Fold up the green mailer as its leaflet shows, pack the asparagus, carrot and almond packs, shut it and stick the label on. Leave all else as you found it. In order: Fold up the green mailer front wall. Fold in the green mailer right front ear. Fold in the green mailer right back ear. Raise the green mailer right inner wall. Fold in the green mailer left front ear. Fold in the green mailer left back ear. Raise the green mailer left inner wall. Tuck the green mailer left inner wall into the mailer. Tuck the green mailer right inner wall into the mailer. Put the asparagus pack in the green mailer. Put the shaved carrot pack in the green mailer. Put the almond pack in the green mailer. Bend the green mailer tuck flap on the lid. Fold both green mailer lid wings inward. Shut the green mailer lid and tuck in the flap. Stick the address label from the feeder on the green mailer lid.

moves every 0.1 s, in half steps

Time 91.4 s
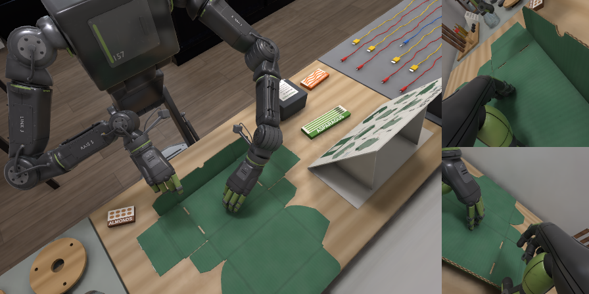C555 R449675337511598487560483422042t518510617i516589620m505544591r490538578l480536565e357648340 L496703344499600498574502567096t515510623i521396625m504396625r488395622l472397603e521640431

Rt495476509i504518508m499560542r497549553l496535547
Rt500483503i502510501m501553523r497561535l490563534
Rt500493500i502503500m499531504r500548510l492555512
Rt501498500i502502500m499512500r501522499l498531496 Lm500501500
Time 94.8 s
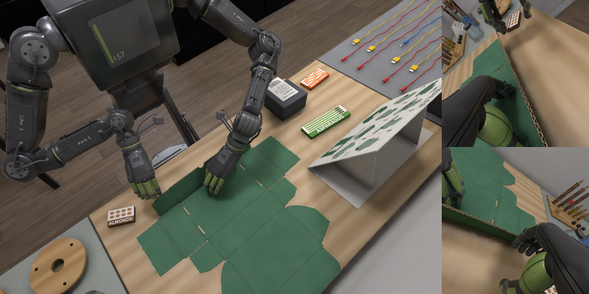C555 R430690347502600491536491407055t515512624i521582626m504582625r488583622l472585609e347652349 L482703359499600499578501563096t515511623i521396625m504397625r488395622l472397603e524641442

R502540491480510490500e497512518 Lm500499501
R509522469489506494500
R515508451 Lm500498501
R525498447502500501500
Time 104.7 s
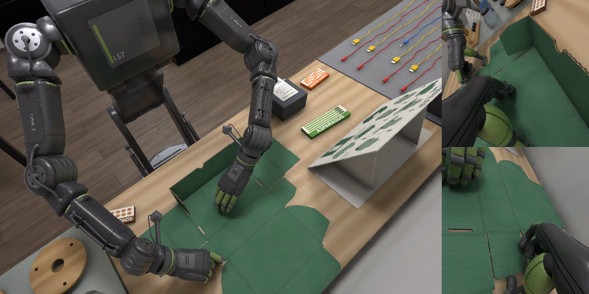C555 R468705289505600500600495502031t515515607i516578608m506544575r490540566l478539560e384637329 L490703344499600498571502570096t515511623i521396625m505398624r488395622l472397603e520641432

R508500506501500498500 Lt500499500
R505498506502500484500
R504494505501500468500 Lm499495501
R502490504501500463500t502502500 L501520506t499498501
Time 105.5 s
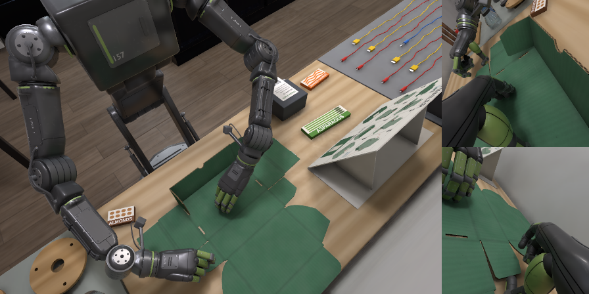C555 R468701289546589501589454502031t515515607i516578608m506544575r490540566l478539560e376647336 L490703343499600497571503570096t515512623i521396625m505398625r488395622l472397603e520641432

R502478504501502466500t504503499 Lm498492501
R510472507
R518464513502500501500
R526460519501498516500 Lm498493500
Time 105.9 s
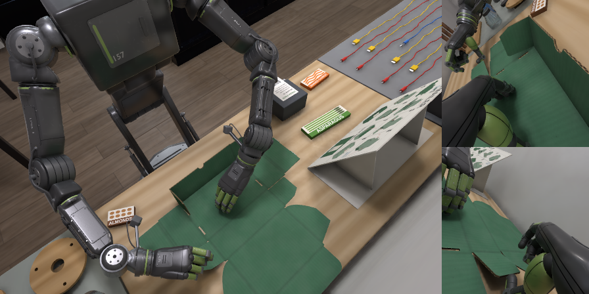C555 R469694290552585501585448502029t515517606i516578608m506544575r490540566l478539560e374649338 L490703344499600497571503570096t515511623i521396625m504396626r488395622l472397603e520641432

R533460525502498524500e489458464 Lt499496501
R543466533500500530500t503500500
R546476535500500533500t503499500 Lt499496501
R545490537500500530500
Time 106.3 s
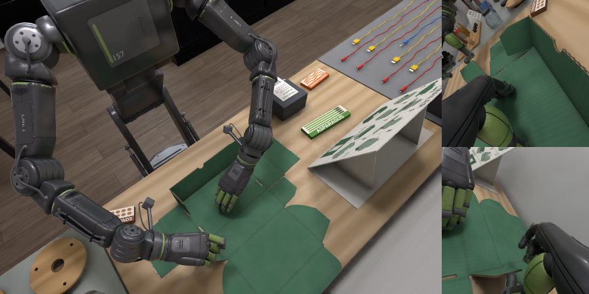C555 R477687295532595501595468502028t517518606i516578608m506544575r490540566l478539560e374638329 L490703344499600497571503570096t515511623i521396625m504395626r488395622l472397603e520641432

R542504534501500526500t502498501 Lm498494499
R541516536501500518500t501497501 Lt499496500
R538526536500496513500
R527530531500484507500t499495501 Lm499496500
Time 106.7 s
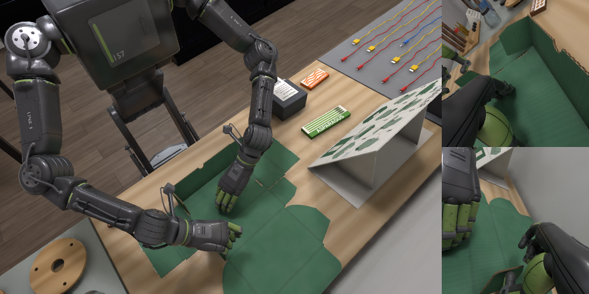C555 R485689303519598501598481505029t519517607i516578608m506544575r490540566l478539560e383634327 L490703344499600498571502570096t515510623i521396625m503393625r488395622l472397603e520641431

R521524526499476502500t498495501 Lm500497501
R523512525500476497500t498497500 Lm499498501
R525514527501482496500 Lm499499501
R527524528502492491500t499499500 Lt498496501
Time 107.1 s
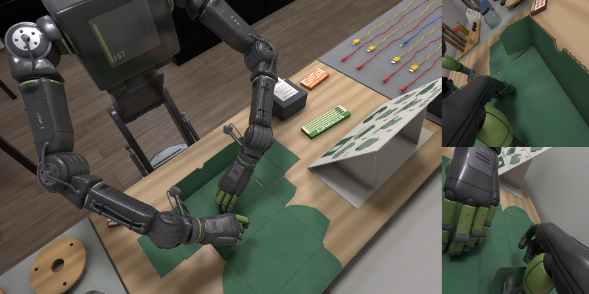C555 R490693308520598505596479520032t516514608i516578608m506544575r490540566l478539560e391637330 L490703344499600498571502570096t516510623i521396625m504393625r488395622l472397603e520641431

R526532525501498488500t499500500 Lm499500501
R521532519503500490500
R513528510500500493500t500501499 Lm499501501
R505516504t500502499 Lt498495501
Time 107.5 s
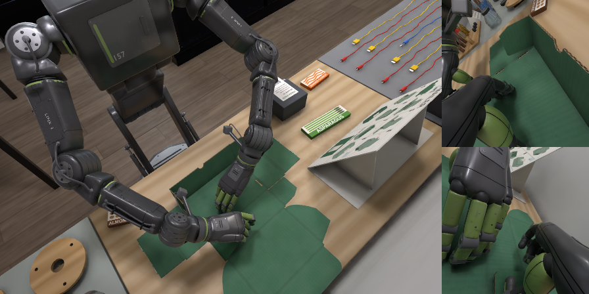C555 R495700312527596506594473520032t516514607i516578608m506544575r490540566l478539560e396642335 L490703344499600498571502570096t515511623i521396625m504394625r488395622l472397603e520641431

Lm499501501
Rt500501499
Lm499502502
hold
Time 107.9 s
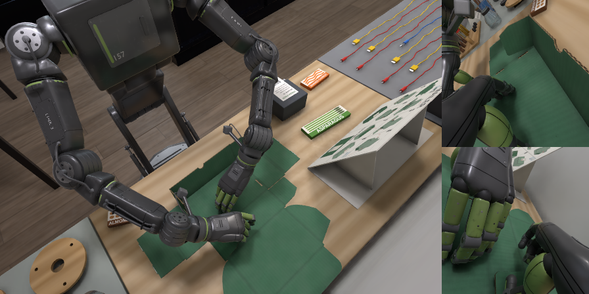C555 R495700312527596505594473520030t516516607i516578608m506544575r490540566l478539560e396642335 L490703344499600498571502570096t515511623i521396625m504394625r488395622l472397603e520641431

R497494498 Lm499503502
R487472490500496503500e487482480
R474450481500494507500 Lt498495501m499503501
R459444469499494504500
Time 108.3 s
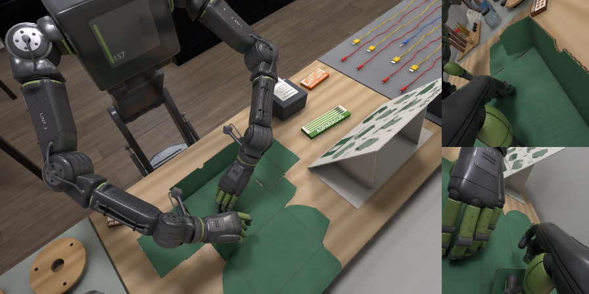C555 R491693309524597506594476523030t516516607i516578608m506544575r490540566l478539560e393638332 L490703344499600498571502570096t515511623i521396625m504394625r488395622l472397603e520641431

R447450460499496504500 Lm499504501
R442446464498492509500t500499500
R438442476498486513500
R420460482497486510500 Lt498495501m500504502
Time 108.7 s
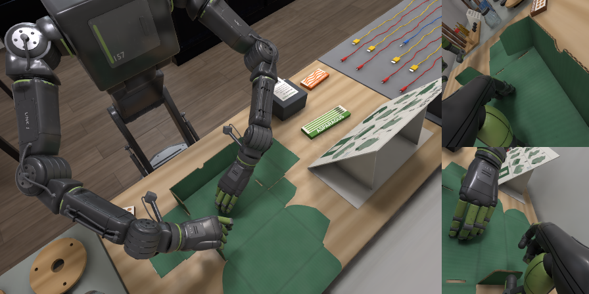C555 R477682302517598505594483531030t516516607i516578608m506544575r490540566l478539560e384632326 L490703343499600498571502570096t515511623i521396625m504394625r488395622l472397603e520641431

R405486486499488504500
R400496487500488503500e424488495 Lm500505502
R398500488500488503500
R401510488499490504500
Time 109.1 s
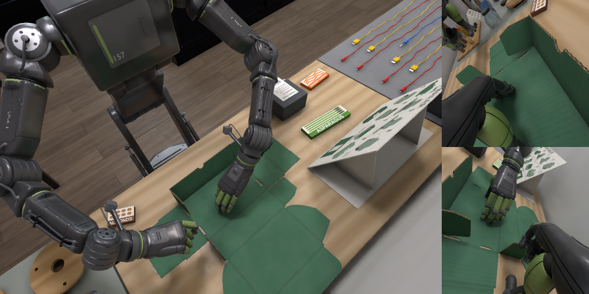C555 R454681299514599505591485539030t516516607i516578608m506544575r490540566l478539560e367629324 L490703343499600498571502570096t515511623i521396625m504395625r488395622l472397603e520641432

R406524489499492504500 Lt498495501
R414544490499494504500
R428560493498496506500 Lm499505502
R444562495498498506500
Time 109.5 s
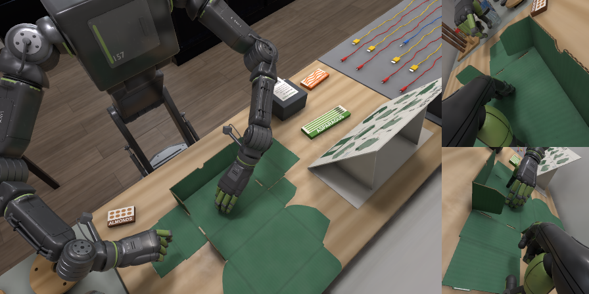C555 R436692297510599504590489542030t516516607i516578608m506544575r490540566l478539560e356631327 L490703343499600498571502570096t515511623i521396625m504395625r488395622l472397603e520641431

R456554495498500506500
R476530499 Lm500505502
hold
R502498501
Lm500505502
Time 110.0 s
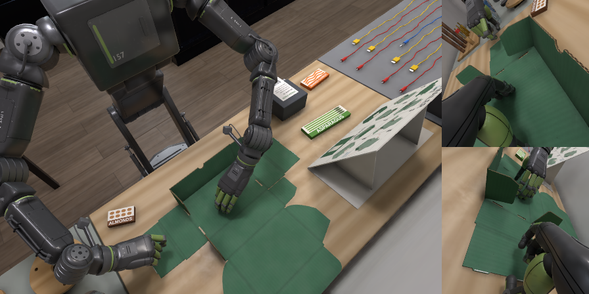C555 R432698296508600504590491542030t516516607i516578608m506544575r490540566l478539560e354632329 L490703343499600498571503570096t515511623i521396625m504395625r488395622l472397603e520641431

hold
hold
R503518500498500503500 Lm500506502
R506536499498498506500
R506536499498498506500e523506500
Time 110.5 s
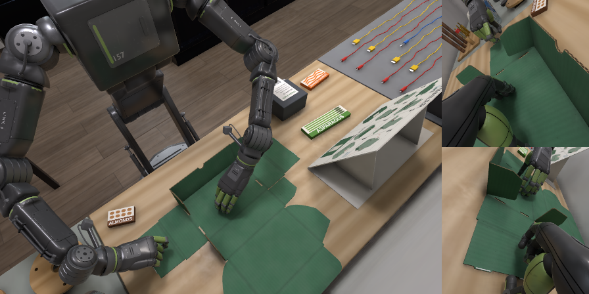C555 R432702296506600503590493543030t516516607i516578608m506544575r490540566l478539560e357634329 L490703343499600497571503570096t515511623i521396625m504395625r488395622l472397603e520641431

R506524502 Lt499495501
R508510509
R512504514
R508500509
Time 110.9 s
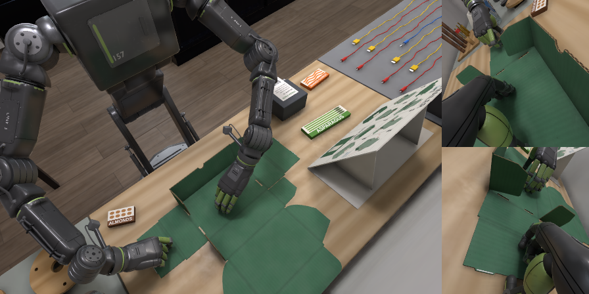C555 R434705297504600502590495543030t516516607i516578607m506544575r490540566l478539560e359634329 L490703343499600497571503570096t515511623i521396625m504395625r488395622l472397603e520641431

R505500506502500497500
R504498505508500486500t501501500
R502494504513500472500
R500490503515500466500
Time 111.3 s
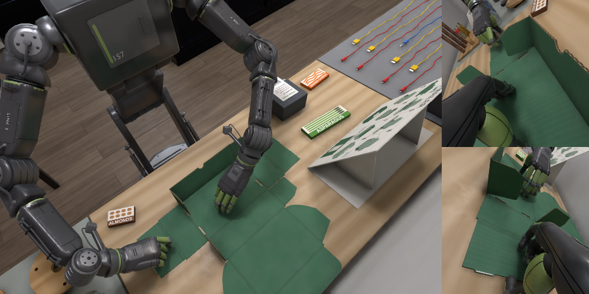C555 R434704297515599507589484543031t516515607i516578608m506544575r490540566l478539560e358636330 L490703343499600497571503570096t515510623i521396625m504396625r488395622l472397603e520641431

R500488503515500466500t501502499
R502486501517504465500 Lt500496500m499505501
R502484501517508465500
R502482501517510465500t501503499
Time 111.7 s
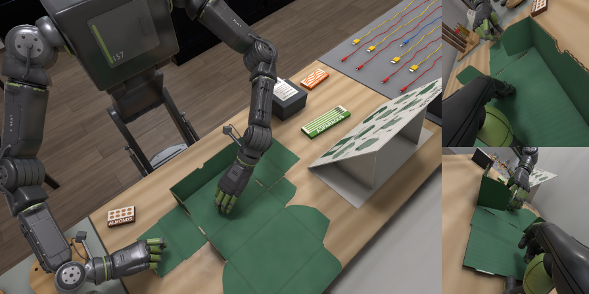C555 R434701297539590517583457537031t516515607i516578608m506544575r490540566l478539560e359641333 L490703343499600498571502570096t514510623i521396625m504396625r488395622l472397603e520641431

R502480501517510465500
R503472502514512465500t500503499
R506466505512512464500 Lt501496501m500504502
R508464509512510464500
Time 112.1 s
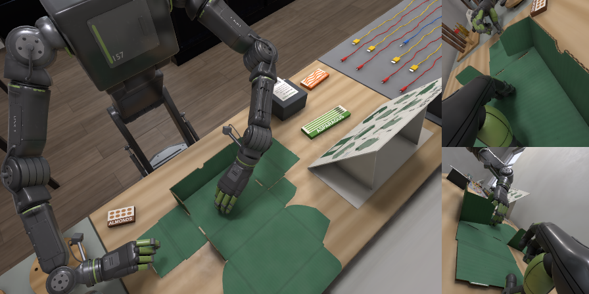C555 R435695297562575522571434525028t516518606i516578608m506544575r490540566l478539560e359645337 L489703343499600498571502570096t514510622i521396625m504396625r488395622l472397603e520641431

R504462505511508468500t500499500
R504462505509508472500 Lt501497501
R508462509508508473500t500498501e496522525
R515460514505506481500e494524528
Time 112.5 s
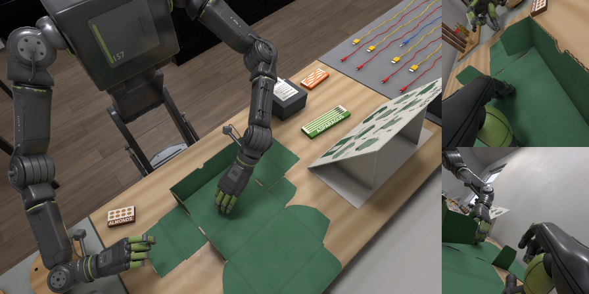C555 R437687298579557522555418516029t516517607i516578608m506544575r490540566l478539560e358649341 L490703343499600498571502570096t515510623i521396625m504396625r488395622l472397603e520641431

R518462516503502490500
R523462520501500498500
R527464523500498507500 Lt501497501
R534466528496496515500
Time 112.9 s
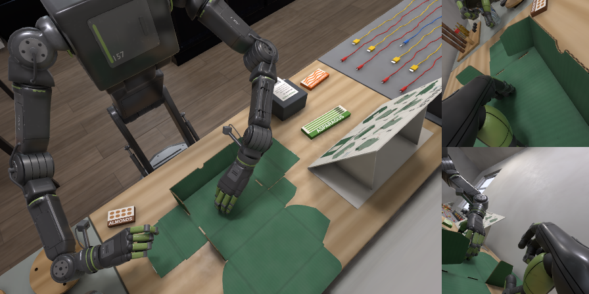C555 R441679302580556522554417515030t516516607i516578608m506544575r490540566l478539560e354651345 L490703343499600498571502570096t515510623i521396625m504396625r488395622l472397603e520641431

R539464532494494521500 Lt502497501m500503501
R544464538492488524500
R549464542489484527500
R549470542488484529500
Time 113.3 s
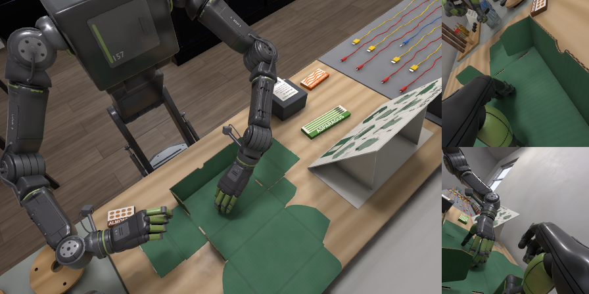C555 R450672310566571525566429525030t516516607i516578608m506544575r490540566l478539560e352646341 L490703343499600498571502570096t515509623i521396625m504396625r488395622l472397603e520641431

R547476541489484527500e516466462
R547482541488484526500
R543486540487484528500
R518490519485486529500
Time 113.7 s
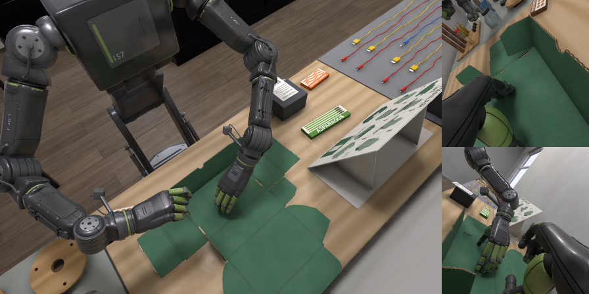C555 R460669319547585524576448539030t516516607i516578608m506544575r490540566l478539560e357640333 L490703343499600498572502570096t515509623i521396625m504396625r488395622l472397603e520641431

R486492492484486528500 Lm499502502
R457486470483486525500
R441478458485486524500
R444474458488488519500
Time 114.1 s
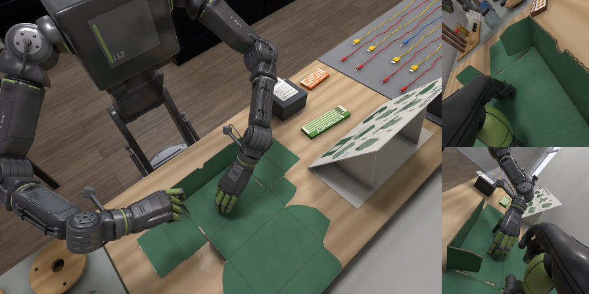C555 R451666313526595517579469552030t516516607i516578608m506544575r490540566l478539560e358631327 L490703343499600498572502570096t515509623i521396625m504396626r488395622l472397603e520641431

R457474465493490512500
R474482481 Lm499502501
R494492495499498502500
R502498501499500502500
